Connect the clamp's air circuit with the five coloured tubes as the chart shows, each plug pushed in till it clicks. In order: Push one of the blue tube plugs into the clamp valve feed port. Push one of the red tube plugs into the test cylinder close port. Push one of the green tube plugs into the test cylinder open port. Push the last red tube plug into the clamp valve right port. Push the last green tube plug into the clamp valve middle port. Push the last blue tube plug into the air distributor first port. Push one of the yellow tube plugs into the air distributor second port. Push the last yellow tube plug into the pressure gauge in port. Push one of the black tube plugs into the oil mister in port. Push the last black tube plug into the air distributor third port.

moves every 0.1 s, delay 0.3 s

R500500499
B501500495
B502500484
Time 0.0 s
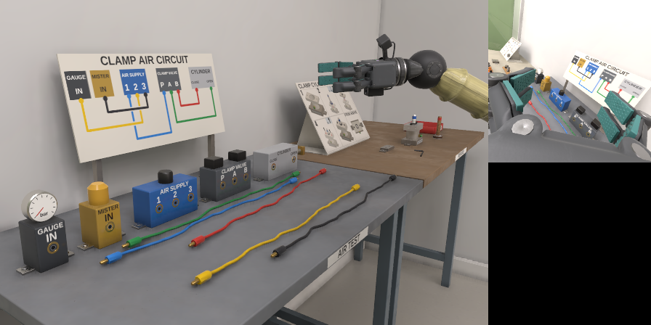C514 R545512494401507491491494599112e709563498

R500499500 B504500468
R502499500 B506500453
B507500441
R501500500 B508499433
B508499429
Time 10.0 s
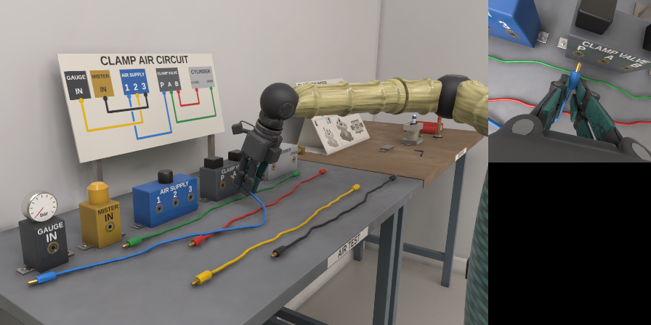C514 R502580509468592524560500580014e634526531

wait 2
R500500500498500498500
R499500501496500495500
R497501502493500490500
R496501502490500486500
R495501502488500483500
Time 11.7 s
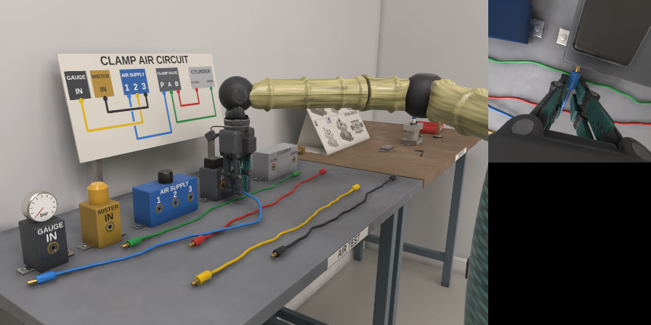C514 R496581513501600500560500580015e614525528

hold
hold
R495500503
R492500505
R490500506
R489500507
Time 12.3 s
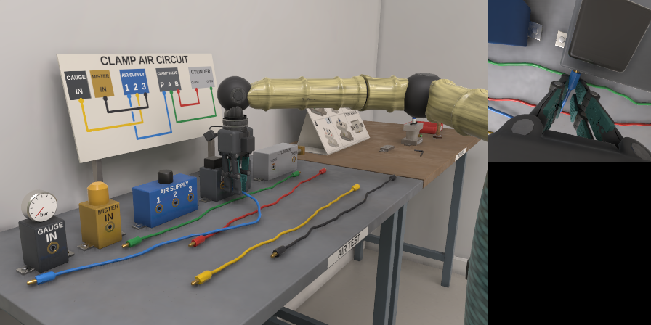C514 R495581514501600500560500580015e613525528

hold
hold
R497500502
R499500500
R501500498
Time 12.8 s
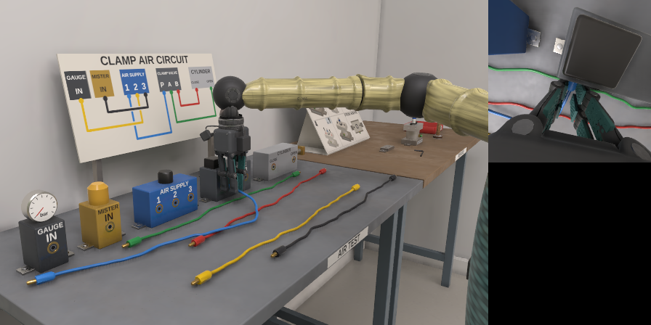C514 R493581515502600499560500580015e610525527

R502500497
R502500497
R502500496500500500500
R503499497
hold
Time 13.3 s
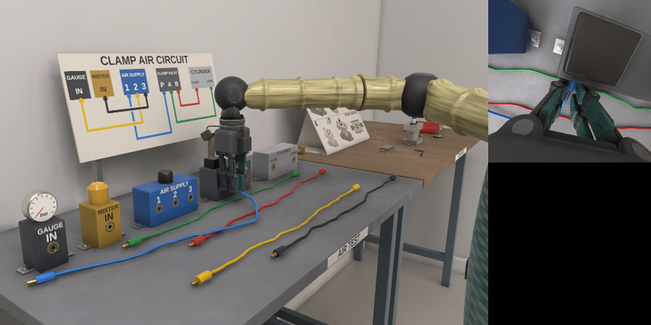C514 R493581515500600500560500580014e612525528

R503499497500500500517
hold
R502499498
hold
R499500499
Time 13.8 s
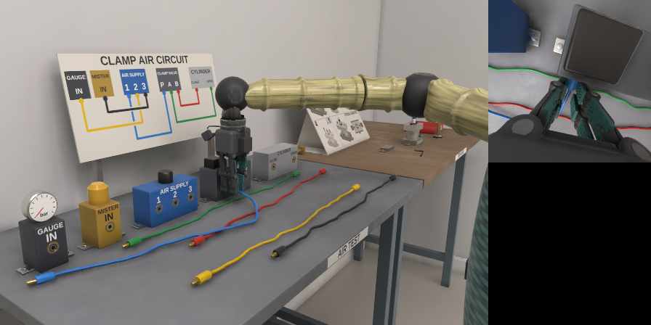C514 R494581514500600500560500580030e613525528

R501496498
R505490497
R512482497502501503500
R519476498505503506500
R527473503509508512500e546493506
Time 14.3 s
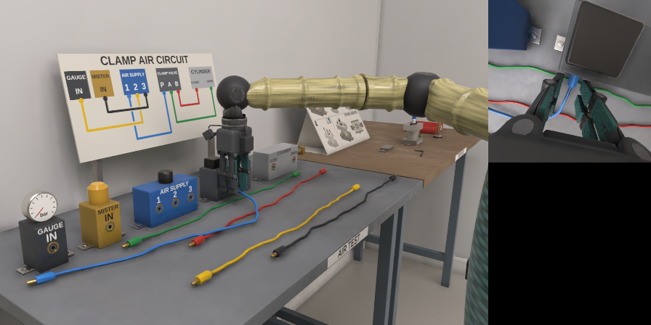C514 R495579514500600500560500580032e614524528

R532474509512512517500
R534479516514515520500
R534483520513516520500
R536486524511518519500e561508498
R540489529509520518500e558511495
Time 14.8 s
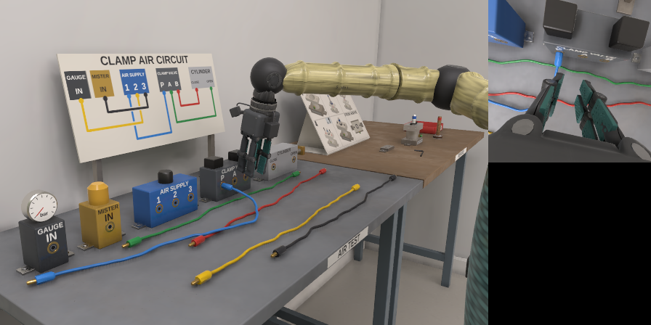C514 R509567517477595520573503569032e639520530

R543493533504522514500e553511493
R545496536500523511500e549512492
R544499538497523508500
R544502539495524507500
R543504540493525507500
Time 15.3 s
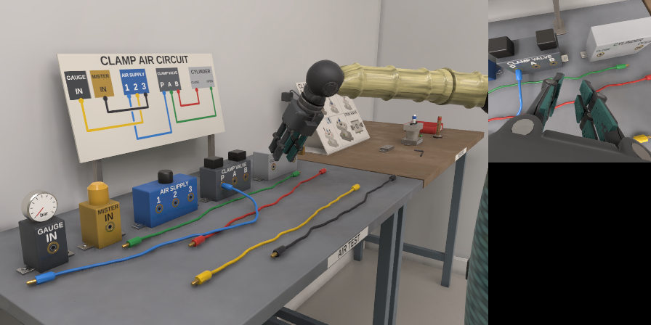C514 R531562533464582543590520538032e669525528

R542506540493525506500
R541508539492526506500
R538509536491525506500
R530510529491522506500e517509494
R521510521492518505500
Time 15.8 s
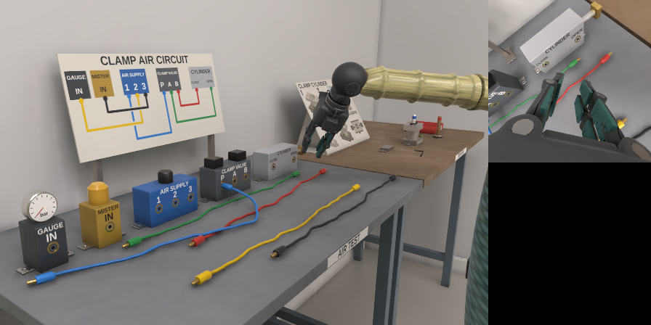C514 R554564555474584547594534491032e687529522

R511507512495512504500
R504504505498507503500
hold
R500500499500501500500
hold
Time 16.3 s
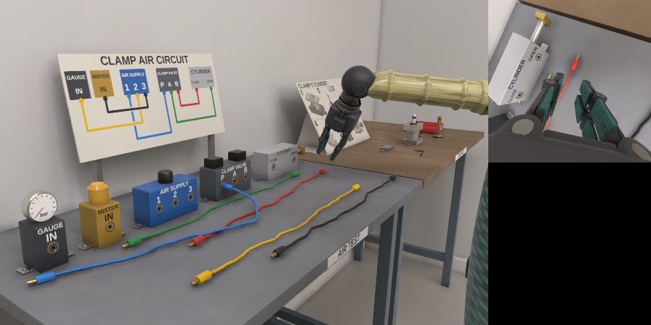C514 R564569565479588543583539461032e693532520

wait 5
R499499499
hold
hold
hold
R499501502497500499500
R498504506494501498500
R496510512489501495500
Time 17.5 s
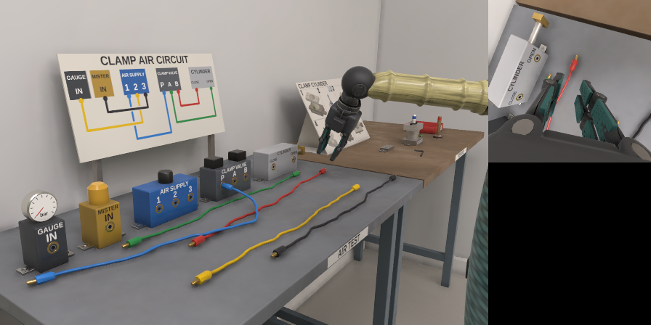C514 R564569565480588543583539460032e693532520

R495515517484502493500
R493517521481502491500
R493518521480502490500
R493520519482502492500
R495523516485501493500
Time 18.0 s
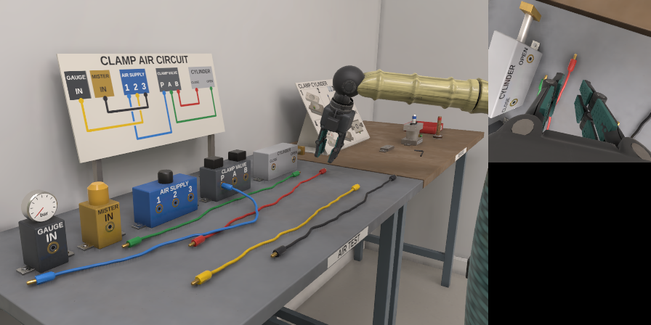C514 R563574571488596526585523452032e681530525

R497523509491501496500
R499520502e494509502
R500514499
R500508499
R500504500
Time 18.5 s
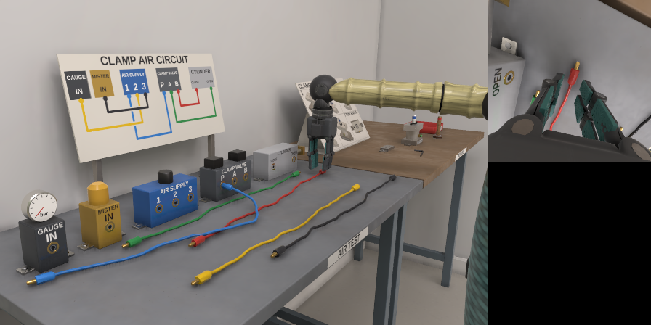C514 R560586579500600499585499447032e668533528

hold
hold
R500501500500500500468
hold
hold
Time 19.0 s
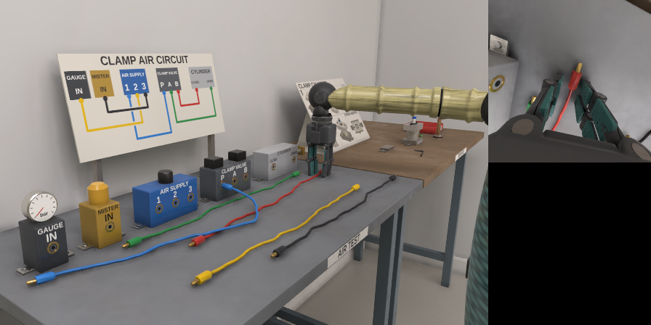C514 R560588579500600500585500447032e668533529

R500501499
hold
hold
R500498499
R500494499
R499485498503499501500
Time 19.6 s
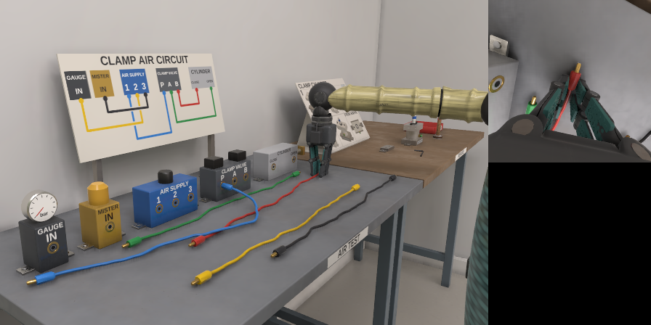C514 R560589579500600500585500447014e668533529

R498475496507496503500
R497469493513493505500
R495468492519489507500
R494471491523486507500
R493475489524484506500
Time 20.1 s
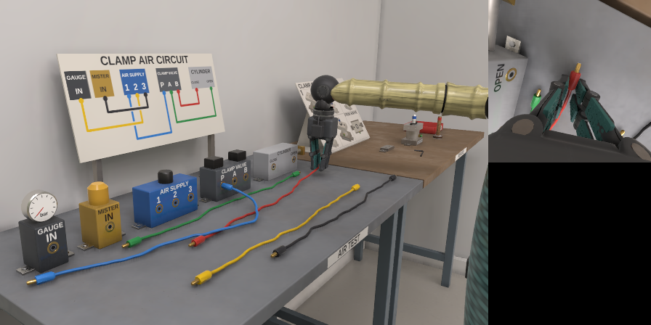C514 R559580578495599510587509452014e672531527

R491478487524482505500e524503492
R489481486522480502500e518504494
R487484484518478497500e509502497
R486486481514476492500
R484490479510475488500
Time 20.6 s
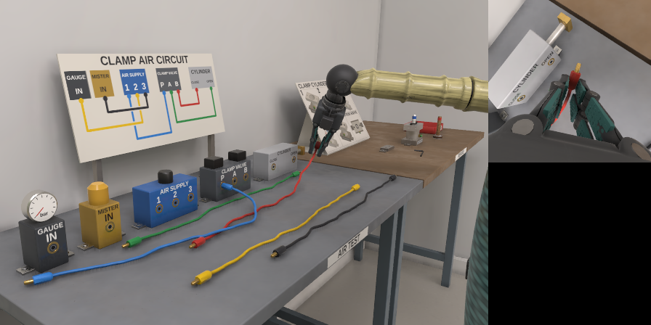C514 R555567572477586546595530490014e685530523

R484495480506474487500
R483501481503473487500
R484506482499473488500
R483513484496473489500
R483520486495473490500
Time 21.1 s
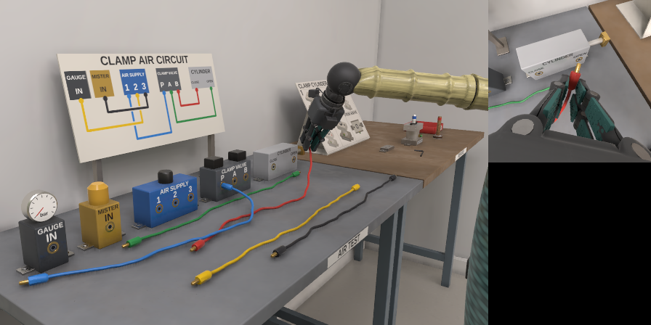C514 R547563562471583548591510540014e682528524

R484526491495476492500
R487529495496481495500e489509504
R491526498498487497500e492510503
R495518500499493498500
R497508500500497499500
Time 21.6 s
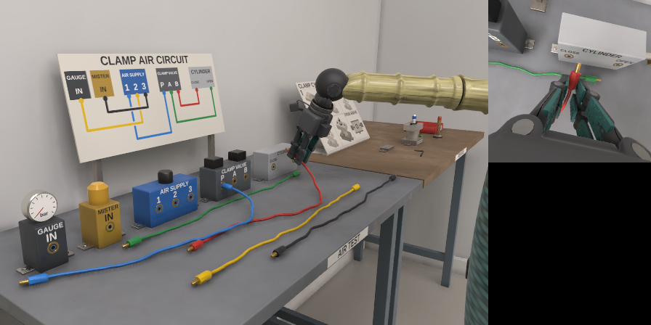C514 R539574556468591527565501576014e675529526

R499503499
hold
hold
hold
R499500500499500498500
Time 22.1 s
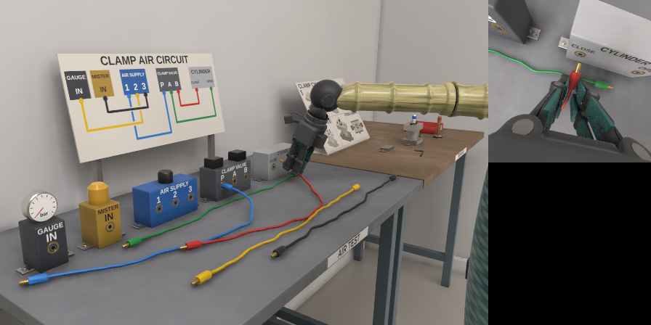C514 R537580556468592524560500580014e674530527

R498500501496500495500
R496501501492500490500
R495502502489500485500
R495502502488500483500
R495500502488500483500
R494500502491500487500
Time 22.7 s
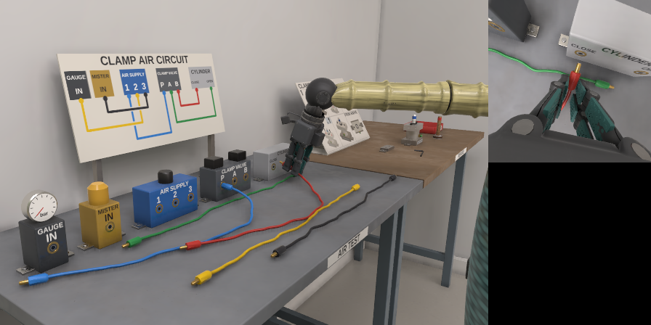C514 R537580557477596516560501580014e665528529

R493500503495500492500
R492500505498500496500
R491499506e488503501
R490499507
R490500507
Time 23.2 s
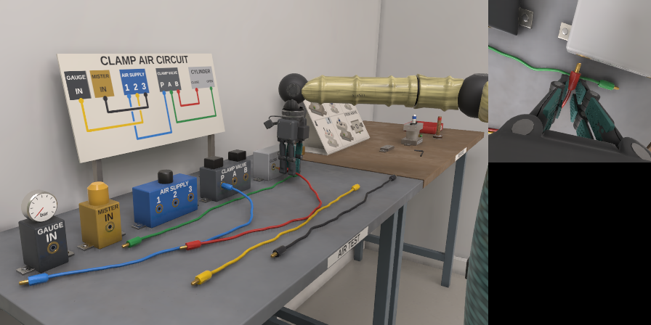C514 R534581559500600500560500580014e649525530

R488500507
R489500506
R490500505
hold
R496500500
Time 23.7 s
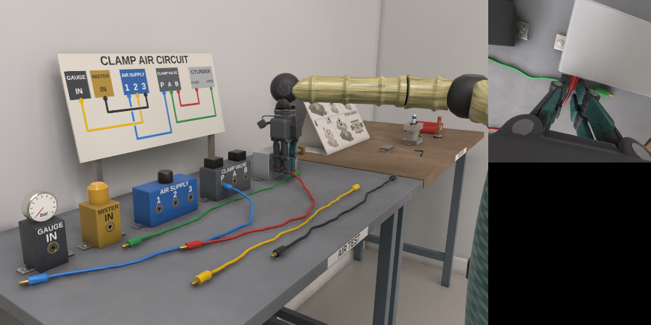C514 R530581562502600499561500580015e643526531

R499500498
R500500497
R501500496
R501500495
R502500496
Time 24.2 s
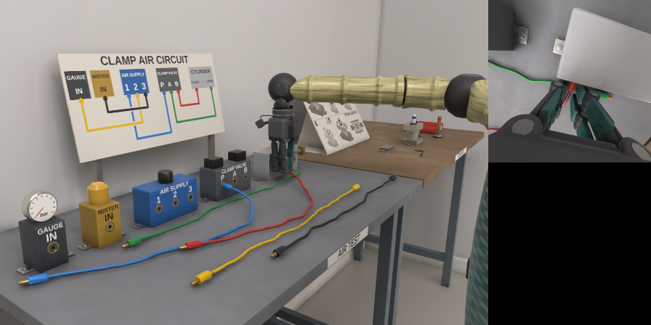C514 R529581563501600500561499579014e644525531

hold
hold
R502499496499499500517
hold
hold
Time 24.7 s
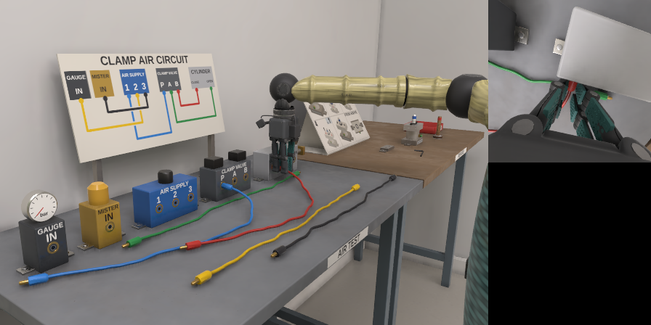C514 R529581563500600501561500580014e645526531

hold
R499498498
R501494496
R506485494503501501500
R511476492506503503500
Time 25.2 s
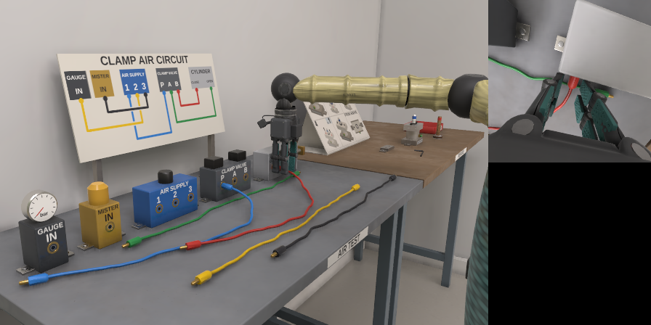C514 R530581562500600500560500580032e646526531

R514472491510506508500
R514473492515511512500
R513477493517514515500e541502494
R510481495517516517500
R508486497515517518500
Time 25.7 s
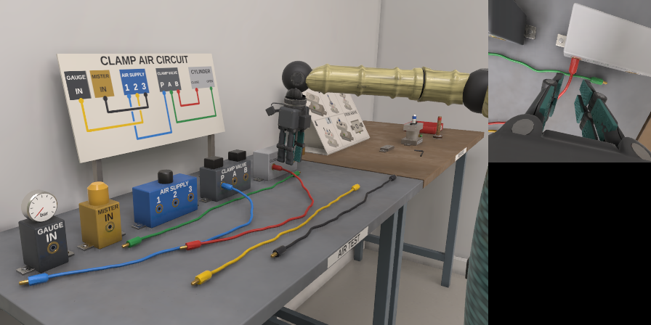C514 R536570558490598515568495574032e659522529

R507488497513518519500
R506491497507520518500
R506494499501523517500
R504497500496524516500
R504500500492524515500
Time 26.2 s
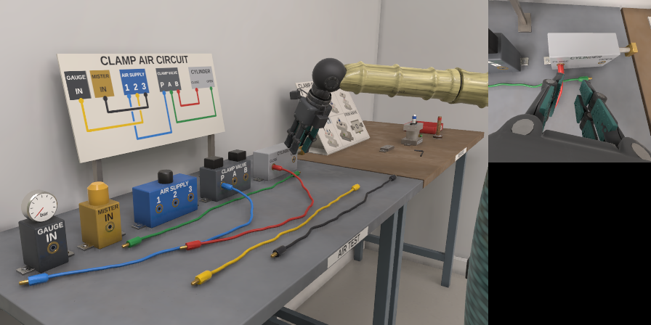C514 R540562556471584545588506547032e676524526

R503502500490524514500
R502504501489524512500
R501506502488524511500e495507502
R500508502487524510500e496506502
R500510501488522509500e494504502
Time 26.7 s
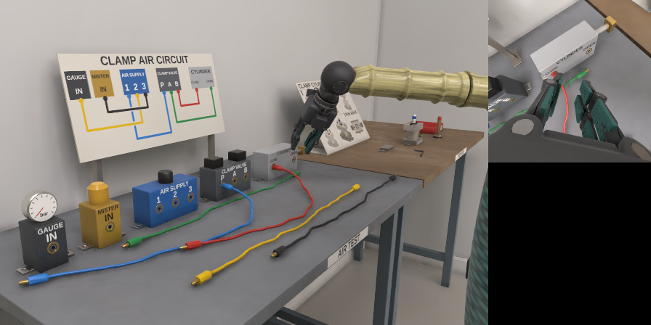C514 R542562556470583547594534501032e678526525

R500508501491519507500
R500508500493515505500
R500507500495510504500
R500503500498505502500
R500500500499502501500
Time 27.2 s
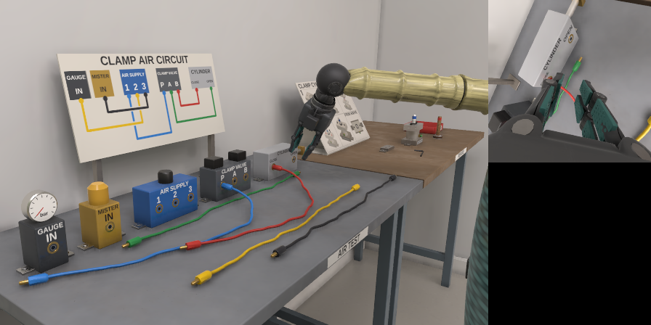C514 R543567557474587542581543460032e676529526

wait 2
R500500499
hold
R499500500
R499502502498500498500
R498505505495501496500
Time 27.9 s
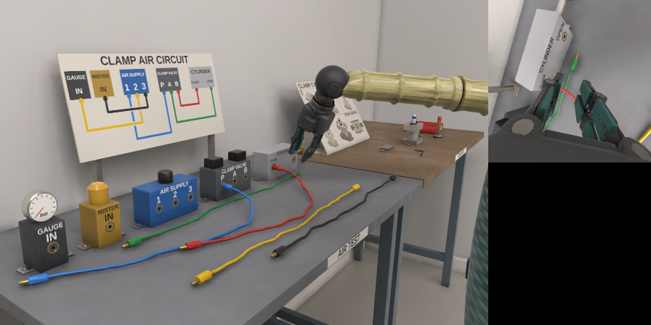C514 R543568557474588541578544455032e676529526

R496510511490502494500
R494514516485502491500
R493518519481502489500
R492520520480503489500
R493522518483503490500
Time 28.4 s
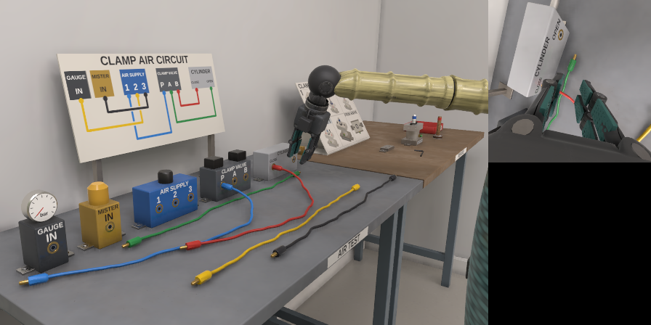C514 R541572562483594528580530448032e668528528

R495523515486502491500e466509505
R497523508492501495500
R499521502497501498500
R501514500
R500509499501500500500
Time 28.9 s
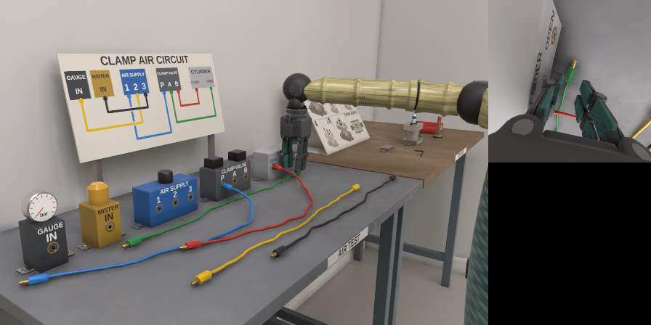C514 R538584571500600500580500440032e651531531

hold
R500501499
hold
R500501499500500500497
R500501499500500500490
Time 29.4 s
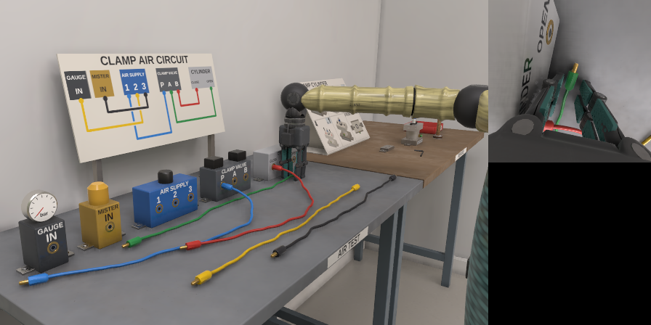C514 R538588571500600500580500440032e651532531

R500501500500500500470
hold
R500501500
hold
R501497499501500500500
R504492497
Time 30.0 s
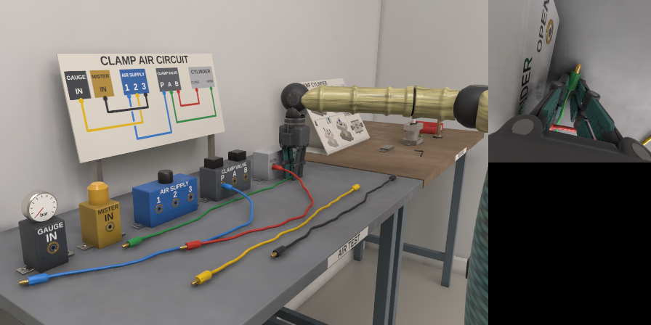C514 R538589571500600499580500440014e651532531

R508483495504498502500
R511476494507496504500
R512472495513492506500
R512473497518488508500
R512476499521485508500e540501492
